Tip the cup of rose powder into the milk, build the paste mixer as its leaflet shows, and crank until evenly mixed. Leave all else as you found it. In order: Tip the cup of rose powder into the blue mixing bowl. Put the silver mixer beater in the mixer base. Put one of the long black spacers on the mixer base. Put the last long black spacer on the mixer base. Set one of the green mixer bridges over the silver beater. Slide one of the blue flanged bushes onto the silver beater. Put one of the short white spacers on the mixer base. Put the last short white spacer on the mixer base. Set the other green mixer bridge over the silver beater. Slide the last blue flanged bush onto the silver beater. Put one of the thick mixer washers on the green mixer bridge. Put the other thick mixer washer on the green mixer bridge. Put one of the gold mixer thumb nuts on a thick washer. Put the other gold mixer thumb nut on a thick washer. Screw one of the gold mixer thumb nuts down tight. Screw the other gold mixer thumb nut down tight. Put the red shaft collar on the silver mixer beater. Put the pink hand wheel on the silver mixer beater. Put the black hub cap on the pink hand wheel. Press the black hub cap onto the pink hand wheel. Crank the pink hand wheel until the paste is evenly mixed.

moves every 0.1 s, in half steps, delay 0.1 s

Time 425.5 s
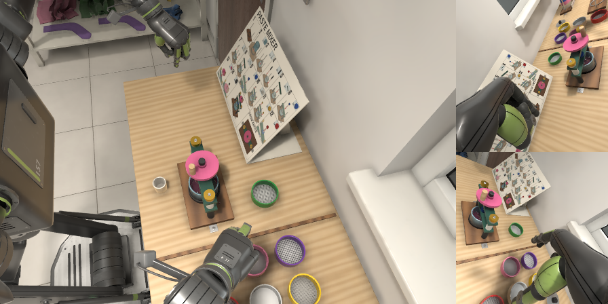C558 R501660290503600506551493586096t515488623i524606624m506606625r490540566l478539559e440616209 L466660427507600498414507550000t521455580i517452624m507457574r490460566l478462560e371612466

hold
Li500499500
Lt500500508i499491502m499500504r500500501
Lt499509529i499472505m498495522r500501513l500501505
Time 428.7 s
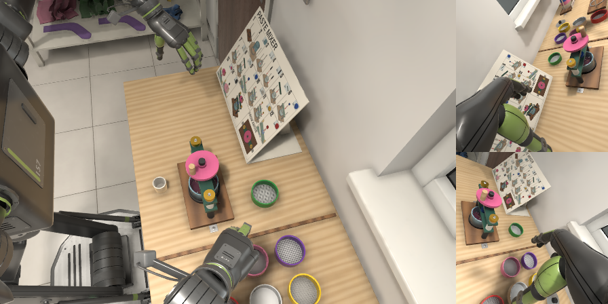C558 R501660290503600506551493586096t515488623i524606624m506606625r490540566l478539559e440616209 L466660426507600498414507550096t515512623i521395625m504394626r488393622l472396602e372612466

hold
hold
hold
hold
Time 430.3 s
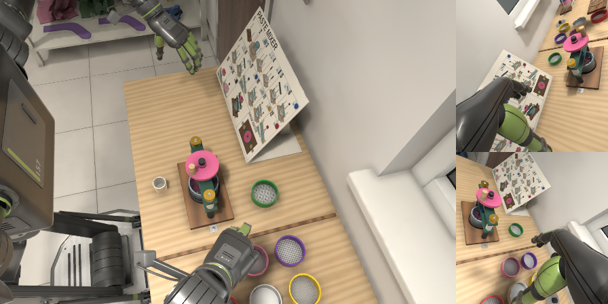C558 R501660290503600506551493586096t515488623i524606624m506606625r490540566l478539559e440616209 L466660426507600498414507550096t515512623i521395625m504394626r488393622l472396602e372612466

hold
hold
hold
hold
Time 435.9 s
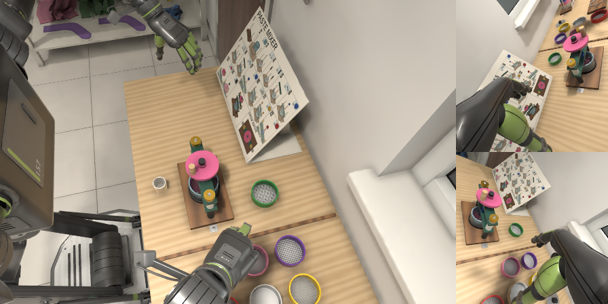C558 R501660290503600506551493586096t515488623i524606624m506606625r490540566l478539559e440616209 L466660426507600498414507550096t515512623i521395625m504394626r488393622l472396602e372612466

hold
hold
hold
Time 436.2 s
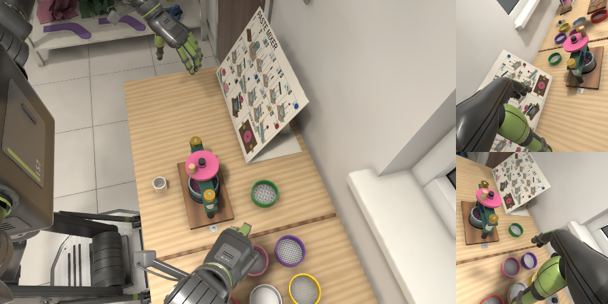C558 R501660290503600506551493586096t515488623i524606624m506606625r490540566l478539559e440616209 L466660426507600498414507550096t515512623i521395625m504394626r488393622l472396602e372612466

hold
hold
hold
hold
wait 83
done
